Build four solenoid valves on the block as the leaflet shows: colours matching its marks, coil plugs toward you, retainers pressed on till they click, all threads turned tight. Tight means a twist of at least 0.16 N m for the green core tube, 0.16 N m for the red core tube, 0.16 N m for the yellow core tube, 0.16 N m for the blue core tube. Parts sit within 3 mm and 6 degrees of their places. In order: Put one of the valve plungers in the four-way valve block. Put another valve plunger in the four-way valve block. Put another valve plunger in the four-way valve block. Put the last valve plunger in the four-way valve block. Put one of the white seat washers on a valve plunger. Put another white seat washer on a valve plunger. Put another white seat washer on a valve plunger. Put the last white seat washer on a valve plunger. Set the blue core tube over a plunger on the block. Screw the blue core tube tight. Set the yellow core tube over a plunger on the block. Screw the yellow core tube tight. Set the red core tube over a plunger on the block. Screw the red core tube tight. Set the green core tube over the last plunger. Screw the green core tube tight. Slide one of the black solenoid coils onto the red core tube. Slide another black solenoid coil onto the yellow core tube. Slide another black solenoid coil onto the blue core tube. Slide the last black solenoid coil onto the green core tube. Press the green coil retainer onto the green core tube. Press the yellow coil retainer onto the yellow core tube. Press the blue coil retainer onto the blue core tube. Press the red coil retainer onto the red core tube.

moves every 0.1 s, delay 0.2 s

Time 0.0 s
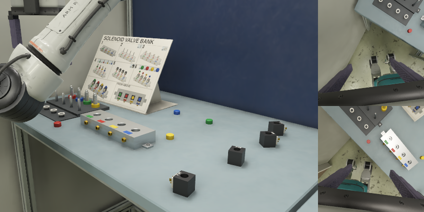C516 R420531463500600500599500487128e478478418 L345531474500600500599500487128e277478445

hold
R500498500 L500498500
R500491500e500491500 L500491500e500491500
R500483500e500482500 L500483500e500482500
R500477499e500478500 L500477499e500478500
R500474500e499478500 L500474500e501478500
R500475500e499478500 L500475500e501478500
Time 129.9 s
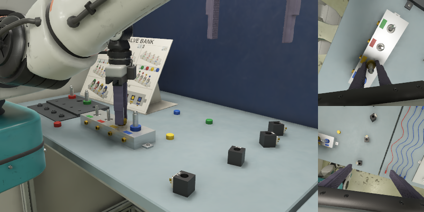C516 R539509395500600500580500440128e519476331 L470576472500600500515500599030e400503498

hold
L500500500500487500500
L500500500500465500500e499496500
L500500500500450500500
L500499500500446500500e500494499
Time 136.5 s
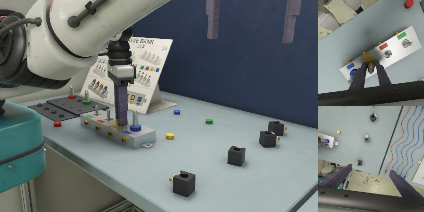C516 R539509395500600500580500440128e519476331 L470576471500600500482500598030e400503498

L501500500500520500500
hold
hold
L500500500500499500510
L500500500500499500509
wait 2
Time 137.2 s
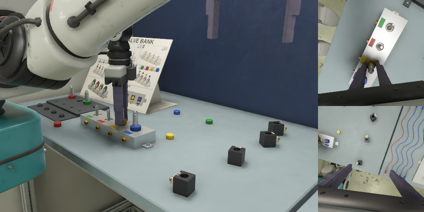C516 R539509395500600500580500440128e519476331 L470576471500600500518500598030e400504498

hold
hold
L500500500500497500500
L500500500500479500500e501496499
L500500500500459500500
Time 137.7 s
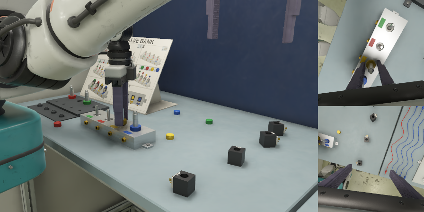C516 R539509395500600500580500440128e519476331 L471576472500600500516500599039e400504498

L500500500500450500500
L500500500500448500500e501496499
L500500500500448500500
L500500500500449500500e500494499
L500500500500449500500
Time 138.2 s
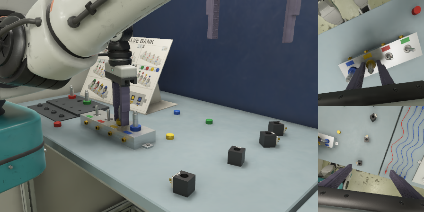C516 R539509395500600500580500440128e519476331 L471576472500600500434500575039e400502497

L500500500500448500500
L500500500500448500500e500494499
L500500500500448500500
L500499500500448500500
L500500500500449500500e501493498
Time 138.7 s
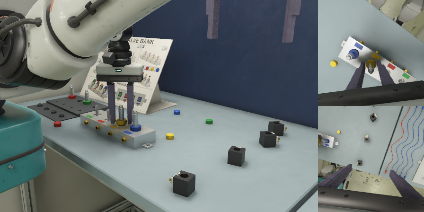C516 R539509395500600500580500440128e519476331 L471576472500600500401500488039e400499497

L500500500500449500500
L500500500500448500500
L500500500500448500500
L500500500500449500500e501494498
L500500500500449500500
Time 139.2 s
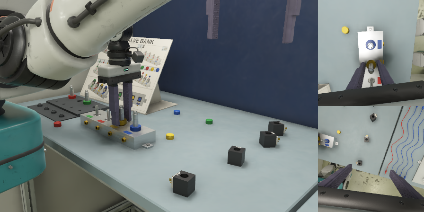C516 R539509395500600500580500440128e519476331 L471576472500600500454500411039e400497496

L500500500500448500500e501492497
L500500500500448500500
L500500500500448500500e501492497
L500500500499449500500
L500500500500449500500e501492497
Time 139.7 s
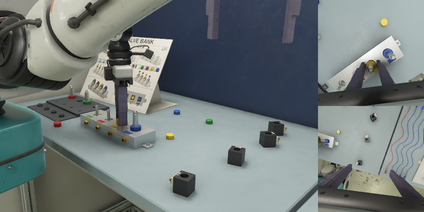C516 R539509395500600500580500440128e519476331 L471576472500600500548500412039e401493495

L500500500500448500500
L500500500500448500500e501490496
L500500500500449500500
L500499500500449500500
L500500500500448500500e501490495
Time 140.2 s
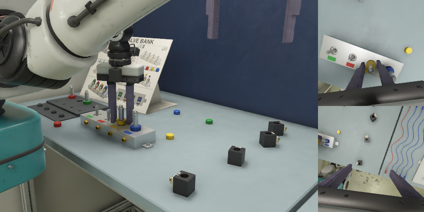C516 R539509395500600500580500440128e519476331 L471576472500600500599500490039e402488493

L500500500500452500500
L500500500500470499500
L500500500
L500500500500499500500
L500500500500500500461
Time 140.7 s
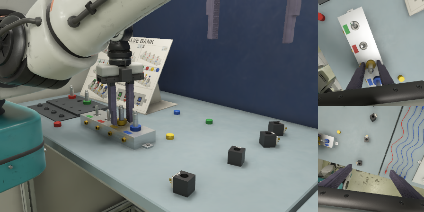C516 R539509395500600500580500440128e519476331 L471576472500600500585500553039e402485491

hold
hold
hold
hold
hold
L501500500500504500500
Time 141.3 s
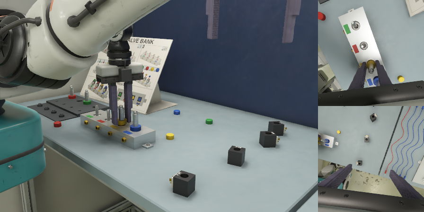C516 R539509395500600500580500440128e519476331 L470576471500600500585500553031e402485491

L501500500500522500500
L501500500500541500500e499506503
L500500500500550500500
L500500500500552500500
L501500500500552500500e499509504
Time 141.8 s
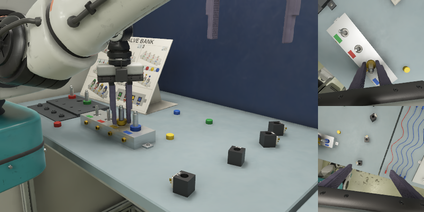C516 R539509395500600500580500440128e519476331 L470576471500600500600500505031e402487493

L501500500500551500500
L501500500500551500500
L500500500500552500500e501507502
L500500500500552500500
L501500500500552500500
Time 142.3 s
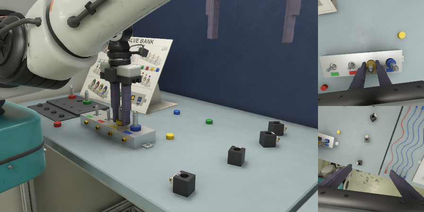C516 R539509395500600500580500440128e519476331 L470576471500600500560500420031e401492495

L501500500500552500500e501506501
L501500500500551500500
L501500500500551500500
L500500500500552500500e501505501
L500500500500552500500
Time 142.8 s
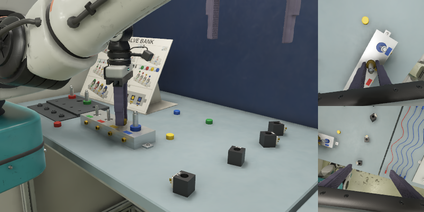C516 R539509395500600500580500440128e519476331 L470576471500600500468500405031e401496496

L501500500500552500500
L501500500500551500500e500505501
L501500500500551500500
L501500500500552500500
L500500500500552500500e499503501
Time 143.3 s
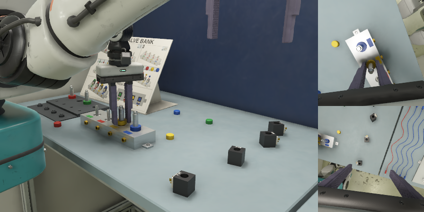C516 R539509395500600500580500440128e519476331 L470576471500600500404500473031e401499497

L500500500500552500500
L501500500500552500500
L501500500500551500500e501503500
L501500500500551500500
L501500500500552500500
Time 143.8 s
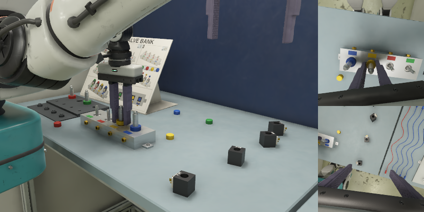C516 R539509395500600500580500440128e519476331 L470576471500600500424500564031e400502497

L500500500500552500500e501502500
L501500500500552500500
L501500500500548501500
L501500500500530500500
hold
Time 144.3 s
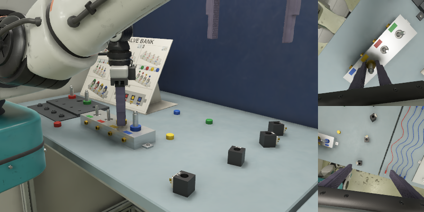C516 R539509395500600500580500440128e519476331 L470576471500600500508500600031e400504498

hold
L501500500500500500500
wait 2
L501500500500499500510
L501500500500499500508
hold
L500500500
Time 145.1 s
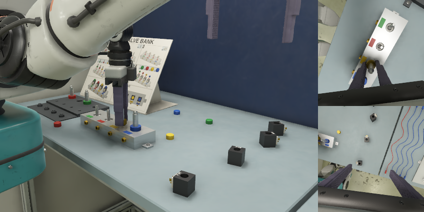C516 R539509395500600500580500440128e519476331 L470576471500600500518500598033e401504498

L499500500500496500500
L499500500500478500500e499496500
L500500500500459500500
L500500500500450500500
L500500500500449500500e499496500
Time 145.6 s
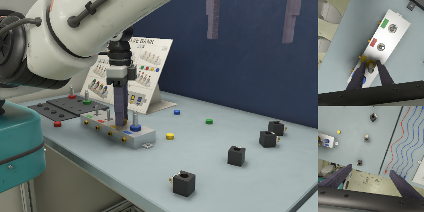C516 R539509395500600500580500440128e519476331 L471576472500600500495500600039e400503498

L500500500500449500500
L500500500500449500500
L500500500500448500500e500494499
L500500500500448500500
L500500500501449500500
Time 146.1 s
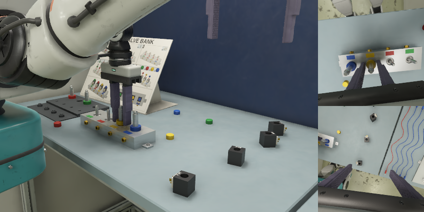C516 R539509395500600500580500440128e519476331 L471576472500600500415500553039e400501497

L500500500500449500500e500495499
L500500500500448500500
L500500500500448500500
L500500500500448500500e501493498
L500500500500449500500
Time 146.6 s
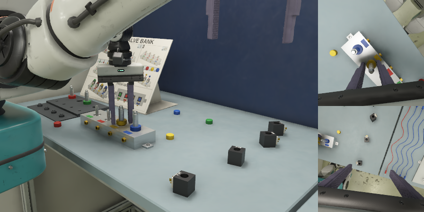C516 R539509395500600500580500440128e519476331 L471576472500600500409500459039e400499497

L500499500500449500500
L499500500500448500500e501494498
L500500500500448500500
L500500500500449500500
L500500500500449500500e501494498
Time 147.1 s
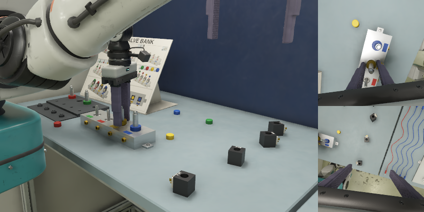C516 R539509395500600500580500440128e519476331 L470576472500600500482500402039e401495496

L500500500500448500500
L500500500500448500500e501491497
L500500500500449500500
L500500500500449500500e500492497
L500500500500448500500
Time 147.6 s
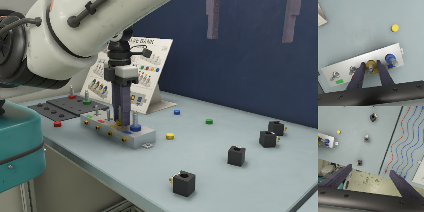C516 R539509395500600500580500440128e519476331 L471576472500600501571501430039e401492494

L500500500500448500500e500490496
L500500500500449499500
L500499499500449499500
L500500500500452500500e501491495
L500500500500470500500
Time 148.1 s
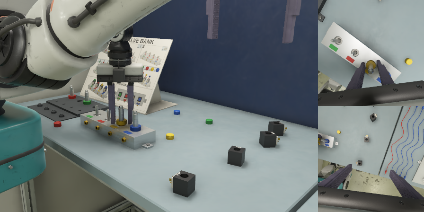C516 R539509395500600500580500440128e519476331 L471576472500600500598500519039e402487493

L500500500500489500500
hold
L500500500500501500461
L500500500500501500500
hold
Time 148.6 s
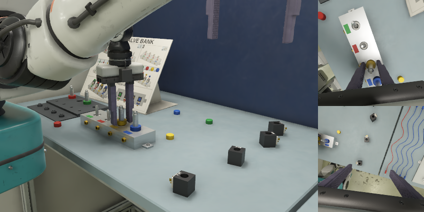C516 R539509395500600500580500440128e519476331 L471576472500600500584500553039e402485491

hold
hold
hold
L501500500500503500500
L501500500500521500500
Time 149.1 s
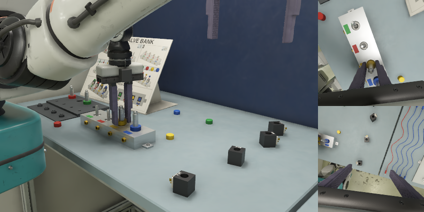C516 R539509395500600500580500440128e519476331 L470576471500600500585500553030e402485491

L500500500500541500500e498507505
L500500500500551500500
L500500500499552500500e498507504
L501500500499551500500
L501500500500551500500
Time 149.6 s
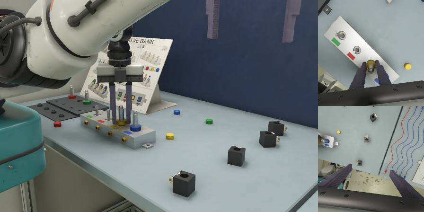C516 R539509395500600500580500440128e519476331 L470576471500600500600500495030e402489493

L501500500500552500500
L501500500500552500500e499507503
L501500500500552500500
L501500500500552500500
L501500500500551500500e499506502
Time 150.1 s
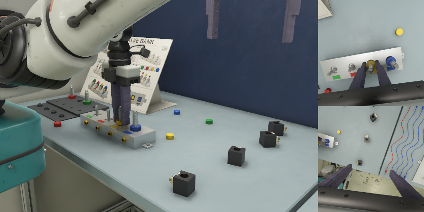C516 R539509395500600500580500440128e519476331 L470576471500600500552500415030e401494495

L501500500500551500500
L501500500500552500500e498505502
L501500500500552500500
L501500500500552500500
L501500500500552500500e500504501
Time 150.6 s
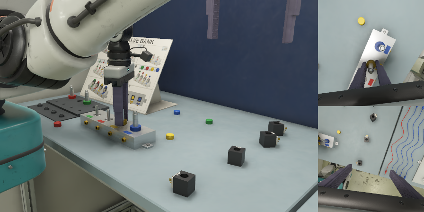C516 R539509395500600500580500440128e519476331 L470576471500600500459500409030e401497496

L501500500500551500500
L501500500500551500500
L501500500500552500500e499503501
L501500500500552500500
L501500500500552500500
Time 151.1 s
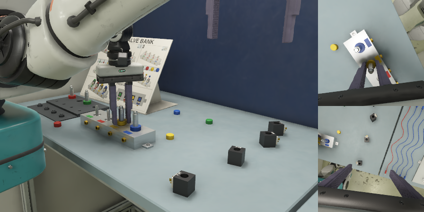C516 R539509395500600500580500440128e519476331 L470576472500600500402500482030e400500497

L500500500500552501500e501504500
L500500500500552501500
L500500500500551500500
L501500500500551500500e500501500
L501500500500552500500
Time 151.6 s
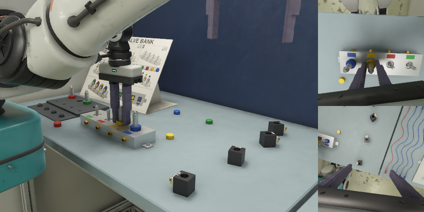C516 R539509395500600500580500440128e519476331 L470576471500600500430500572030e400503498

L501500500500552500500
L500500500500548500500
L500500500500530500500
L500500500500511500500
hold
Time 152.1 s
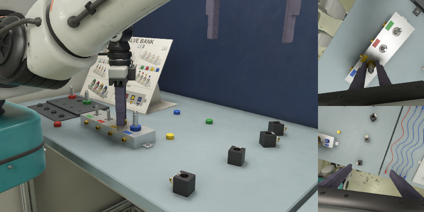C516 R539509395500600500580500440128e519476331 L470576471500600500514500599030e400505498

hold
L500500500500500500510
L500500500500500500509
hold
hold
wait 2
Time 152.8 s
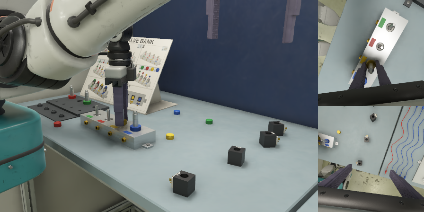C516 R539509395500600500580500440128e519476331 L470576471500600500518500598040e400505498

L500500500500496500500e501496499
L500500500500477500500e501495499
L500500500500456500500
L500500500500447500500
L500500500500445500500e500494499
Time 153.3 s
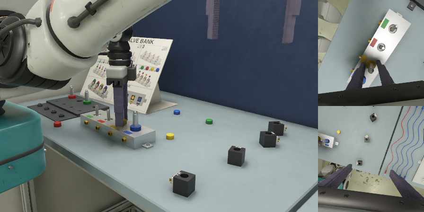C516 R539509395500600500580500440128e519476331 L471576471500600500494500600039e400503498

L500500500500445500500
L500500500500445500500
L500501500500445500500e501496499
L500500500500445500500
L500499500500445500500
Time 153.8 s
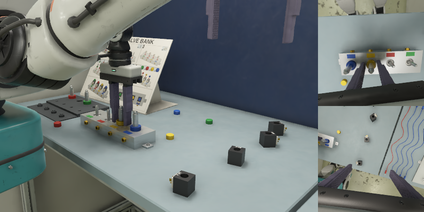C516 R539509395500600500580500440128e519476331 L471577471500600500411500546039e400501497

L500500500500445500500e502495498
L500500500500445500500
L500500500500445500500e501493498
L500500501500445500500
L500500500500445500500
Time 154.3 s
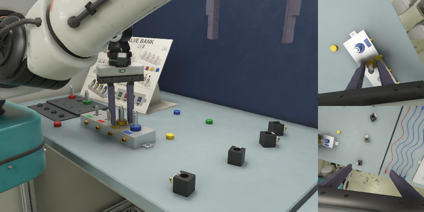C516 R539509395500600500580500440128e519476331 L471577471500600500415500447039e400498497

L500500500500445500500e501493498
L500500500500445501500
L500500500500445500500
L500500500500445500500e499492498
L500500500500445500500
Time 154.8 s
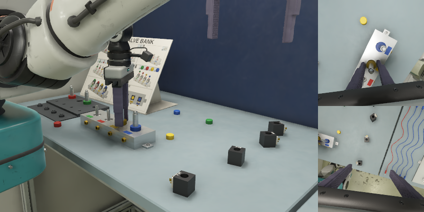C516 R539509395500600500580500440128e519476331 L471577472500600500503500400039e401496496

L500499500500445500500e501491497
L500500500500445500500
L500500500500445500500e500491497
L500500500500445500500
L500500500500445500500e500490496
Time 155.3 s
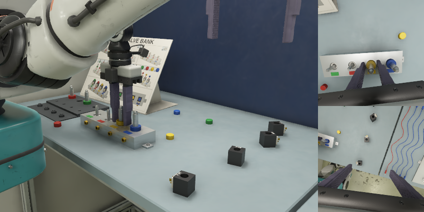C516 R539509395500600500580500440128e519476331 L471577471500600500587500452039e402491494

L500500500500445499500
L500499500500445499500
L500500500500445500500e502489494
L500500499500448500500
L500500500500468500500
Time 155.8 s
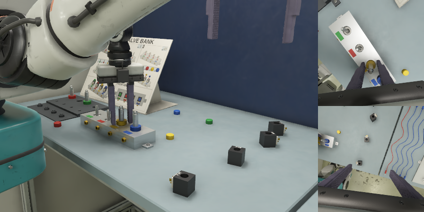C516 R539509395500600500580500440128e519476331 L471576472500600500586500551039e402485492

L500500500500489500500
L500500500
L500500500500500500461
hold
hold
hold
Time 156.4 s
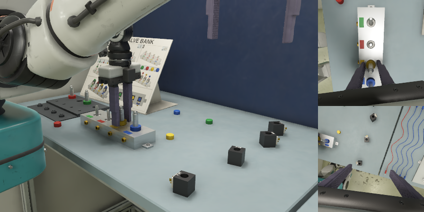C516 R539509395500600500580500440128e519476331 L471576472500600500560500580039e403484491

hold
hold
L500500500500504500500
L500500500500522500500
L500500500500541500500e498507504
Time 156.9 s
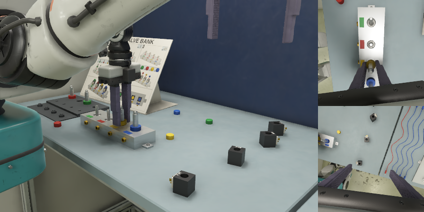C516 R539509395500600500580500440128e519476331 L470576471500600500562500579030e403484491

L500500500500550500500
L500500500500551500500
L501500501500551500500e499508504
L501500500500552500500
L501500500500552500500
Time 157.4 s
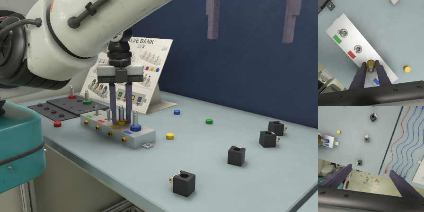C516 R539509395500600500580500440128e519476331 L470576471500600500600500503030e402489493

L501500500500552500500e499507503
L501500500500551500500
L501500500500551500500
L501500500500552500500e500506502
L501500500500552500500
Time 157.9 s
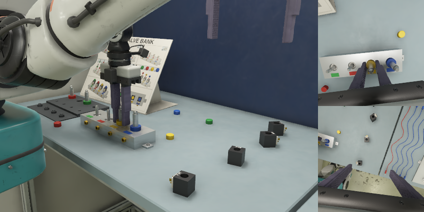C516 R539509395500600500580500440128e519476331 L470577471500600500559500419030e401494495

L501500500500552500500
L501500500500552501500e500506501
L501500500500551501500
L501500500500551500500
L501500500500552500500e498505502
